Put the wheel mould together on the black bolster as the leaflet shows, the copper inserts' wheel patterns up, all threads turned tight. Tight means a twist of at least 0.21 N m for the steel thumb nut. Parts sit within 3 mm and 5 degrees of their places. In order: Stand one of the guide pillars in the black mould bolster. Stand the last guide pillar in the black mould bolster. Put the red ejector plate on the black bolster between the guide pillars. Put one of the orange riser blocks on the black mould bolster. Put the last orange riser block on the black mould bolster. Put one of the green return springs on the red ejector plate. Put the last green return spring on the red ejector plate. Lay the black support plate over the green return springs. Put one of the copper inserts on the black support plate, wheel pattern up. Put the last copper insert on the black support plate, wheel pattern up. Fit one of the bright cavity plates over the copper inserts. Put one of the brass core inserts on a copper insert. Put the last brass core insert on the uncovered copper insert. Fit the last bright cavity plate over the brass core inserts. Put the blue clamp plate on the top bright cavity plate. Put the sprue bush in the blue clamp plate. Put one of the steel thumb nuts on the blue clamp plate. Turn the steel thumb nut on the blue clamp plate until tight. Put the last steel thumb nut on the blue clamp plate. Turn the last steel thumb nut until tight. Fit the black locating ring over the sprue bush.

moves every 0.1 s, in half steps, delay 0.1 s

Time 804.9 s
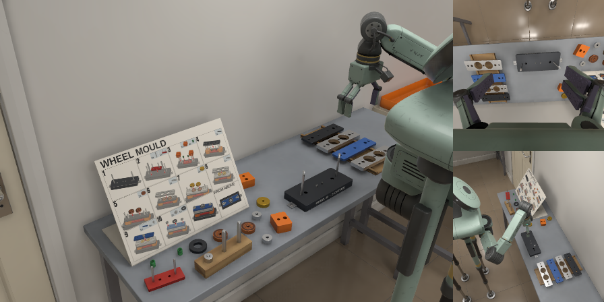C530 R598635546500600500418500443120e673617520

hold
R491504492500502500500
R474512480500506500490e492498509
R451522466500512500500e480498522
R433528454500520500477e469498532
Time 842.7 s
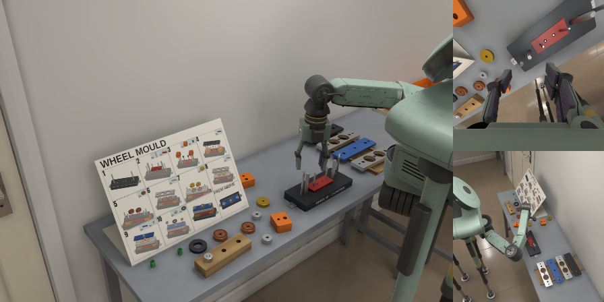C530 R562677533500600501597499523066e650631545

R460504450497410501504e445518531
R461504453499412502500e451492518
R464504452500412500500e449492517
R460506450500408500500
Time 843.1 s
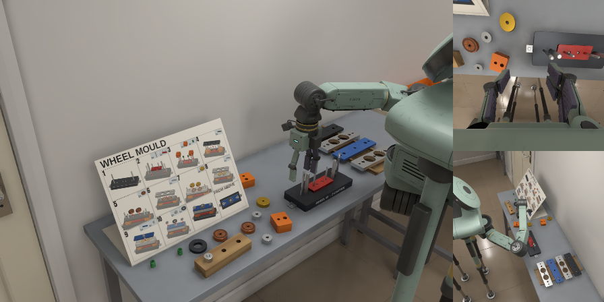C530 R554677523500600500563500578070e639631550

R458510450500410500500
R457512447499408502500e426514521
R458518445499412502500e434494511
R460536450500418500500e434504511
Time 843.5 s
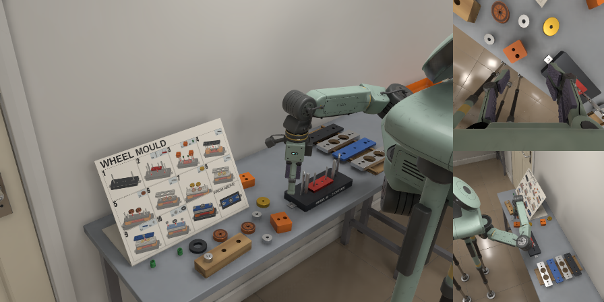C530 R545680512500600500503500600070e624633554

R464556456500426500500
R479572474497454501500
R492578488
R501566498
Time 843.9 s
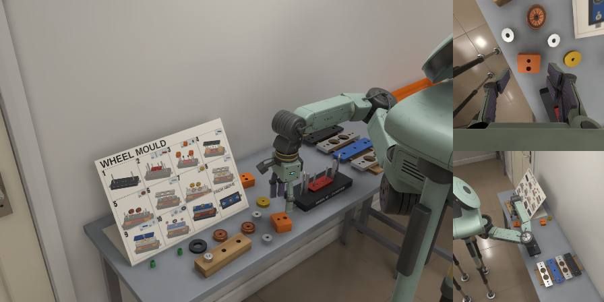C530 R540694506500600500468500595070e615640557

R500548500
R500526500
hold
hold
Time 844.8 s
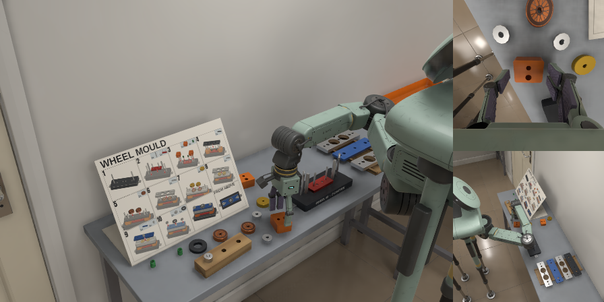C530 R540703506500600500468500595070e615645557

R500526500
R502518501
R500510500
hold
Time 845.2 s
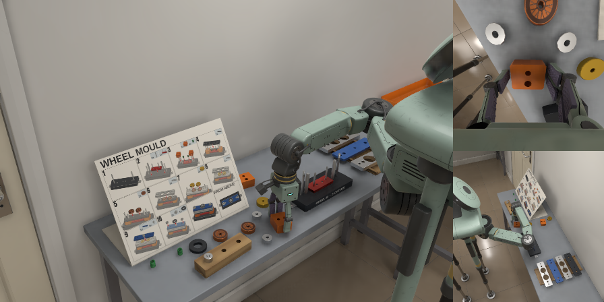C530 R540708507500600500468500595070e615647557

hold
R500500500500500500478
hold
hold
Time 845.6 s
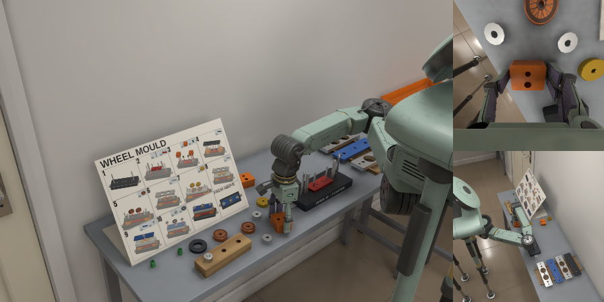C530 R540709507500600500468500595066e615647557

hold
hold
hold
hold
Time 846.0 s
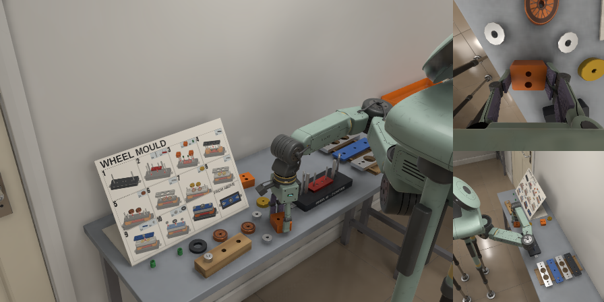C530 R540709507500600500468500595058e615647557

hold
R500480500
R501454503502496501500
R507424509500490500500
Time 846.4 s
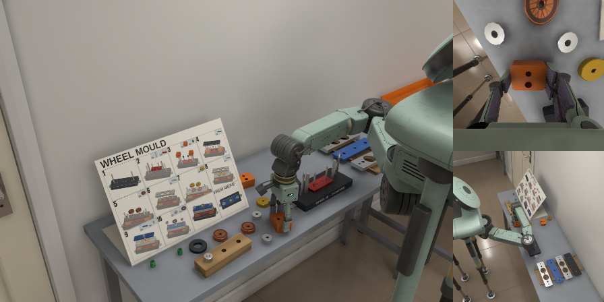C530 R540706507500600500468500595058e616645557

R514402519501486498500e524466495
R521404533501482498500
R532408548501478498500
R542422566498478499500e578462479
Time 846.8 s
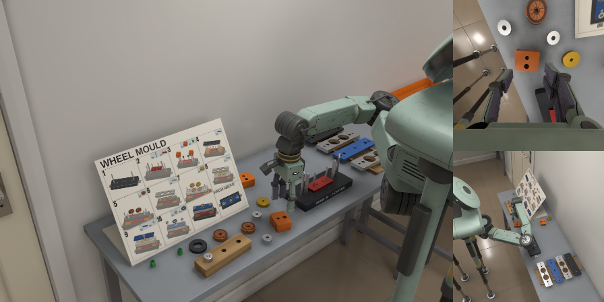C530 R543687512499600501458499591054e623639555

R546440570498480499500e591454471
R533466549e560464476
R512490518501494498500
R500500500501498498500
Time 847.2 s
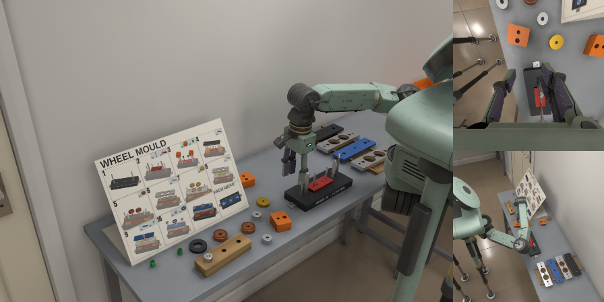C530 R551677523499600500448500585048e635633551

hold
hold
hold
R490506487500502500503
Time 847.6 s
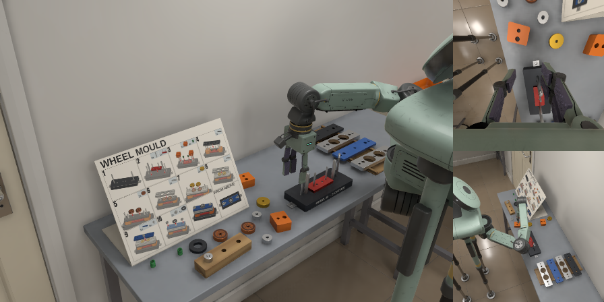C530 R551677522500600500448500585048e635632551

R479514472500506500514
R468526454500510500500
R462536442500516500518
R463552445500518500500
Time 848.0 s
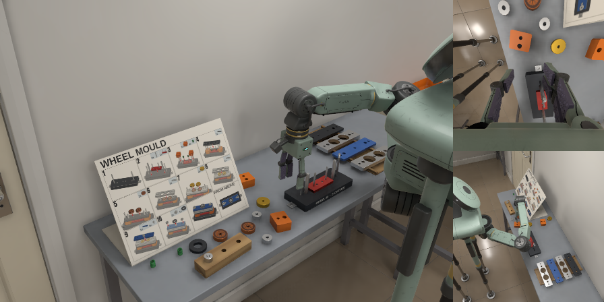C530 R546681516500600500452500588063e626630553

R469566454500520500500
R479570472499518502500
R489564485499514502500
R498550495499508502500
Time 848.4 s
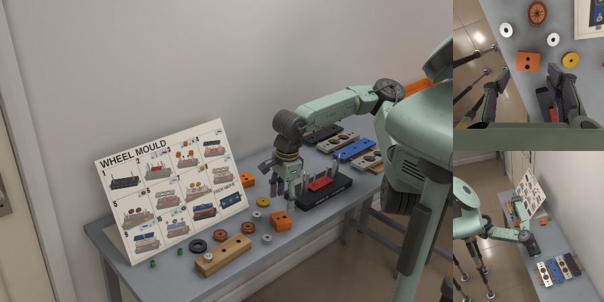C530 R540694508500600500464500593070e617631554

R499538497500506500500
R500522500
hold
R500500500
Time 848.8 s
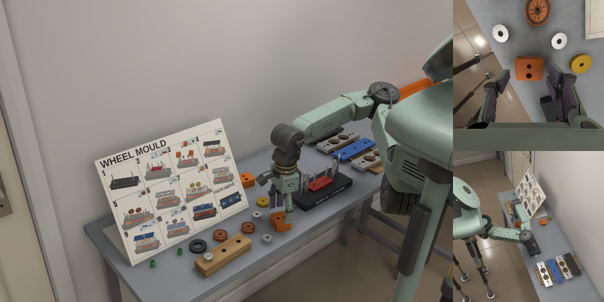C530 R540701507501600500467500595070e616633555

hold
R500502500
R499510502
R499520502
R499528502
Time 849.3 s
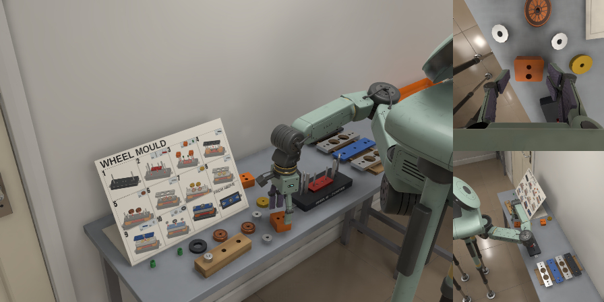C530 R540701507500600500467500595070e616633555

R500528500
R500526500499500502500
R500520500
hold
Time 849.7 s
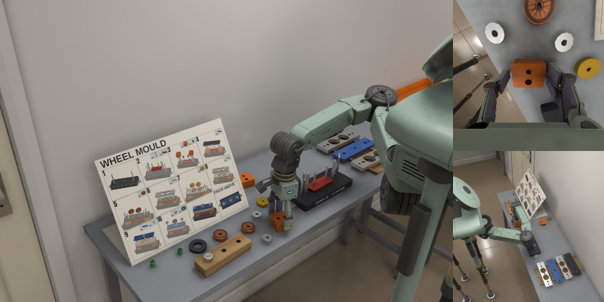C530 R540708507500600500467500594070e616637556

R500502500
hold
R500500500500500500478
hold
hold
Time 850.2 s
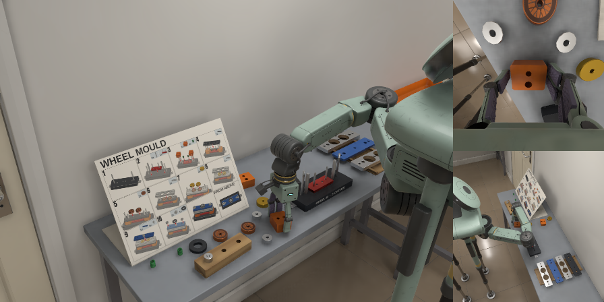C530 R540709507500600500467500594069e616637556

hold
hold
hold
hold
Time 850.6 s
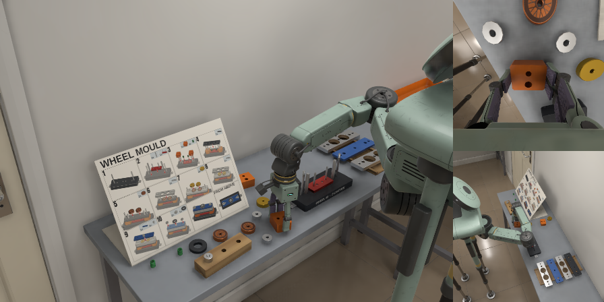C530 R540709507500600500467500594058e616637556

hold
hold
hold
R500480500500498500500
R501456503500496500500
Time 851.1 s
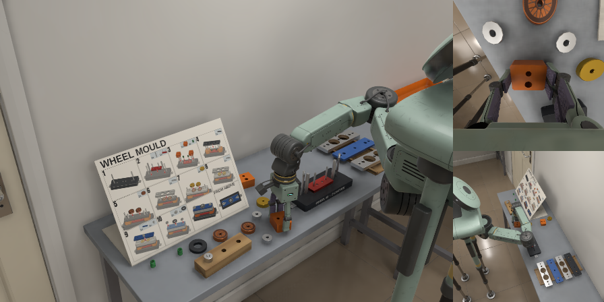C530 R540708507500600500467500594058e616636556

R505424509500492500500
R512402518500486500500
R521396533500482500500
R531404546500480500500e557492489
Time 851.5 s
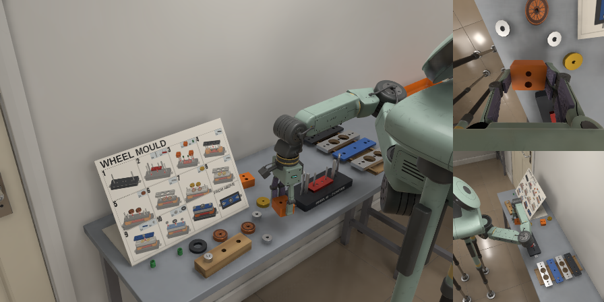C530 R543690511499600500458500591058e623630553

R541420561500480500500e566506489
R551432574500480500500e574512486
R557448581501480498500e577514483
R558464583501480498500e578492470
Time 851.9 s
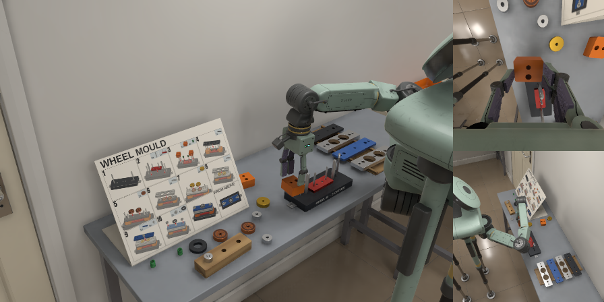C530 R553675525499600499446500584048e638632550

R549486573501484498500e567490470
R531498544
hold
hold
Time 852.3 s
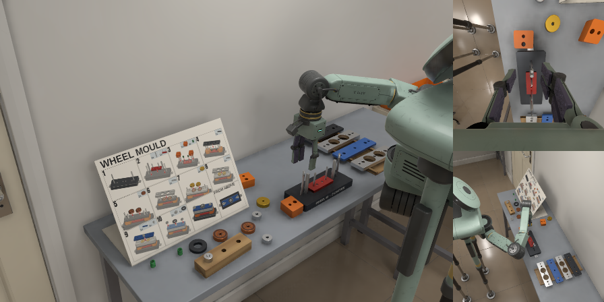C530 R559673535499600499440500580048e647631546

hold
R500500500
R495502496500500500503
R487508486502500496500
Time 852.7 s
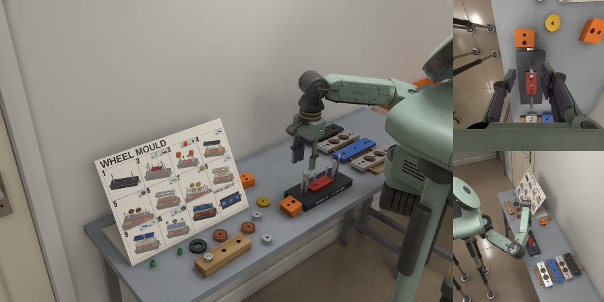C530 R559673535500600499440500580049e647631546

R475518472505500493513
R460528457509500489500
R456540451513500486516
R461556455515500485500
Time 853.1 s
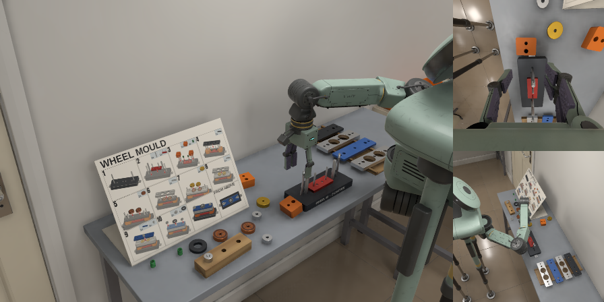C530 R552679527507600505440500580069e634625549

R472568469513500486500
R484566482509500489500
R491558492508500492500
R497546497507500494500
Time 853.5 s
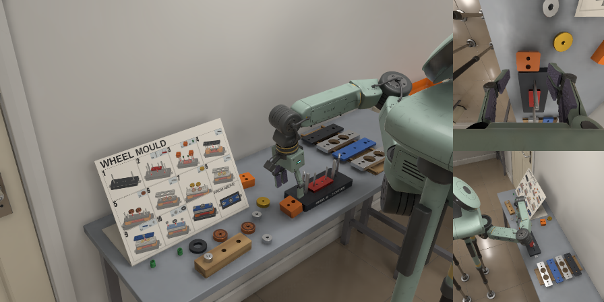C530 R548692522517598513440499580070e619624552

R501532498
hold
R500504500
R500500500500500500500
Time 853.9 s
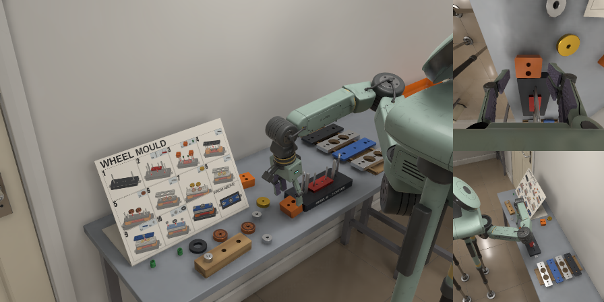C530 R548696522518597515440499580070e617625552

hold
R502502501
R501512503
R503522503
R505532504
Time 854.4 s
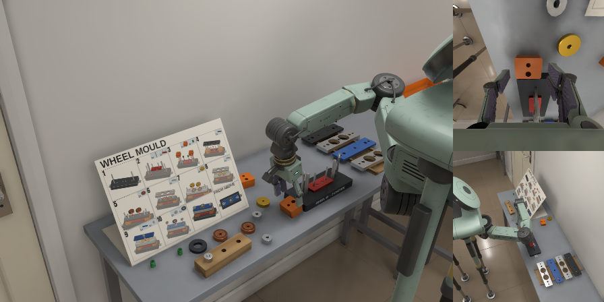C530 R548699522518597515440499580070e617626553

R507536505
R507536505
R507530505
R505522504
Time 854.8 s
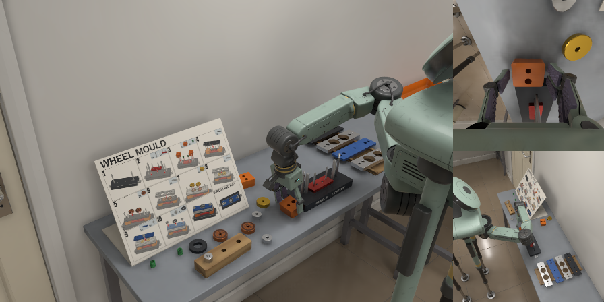C530 R549706524518597515440499580070e618629554

R504516502
hold
hold
R500500500500500500478
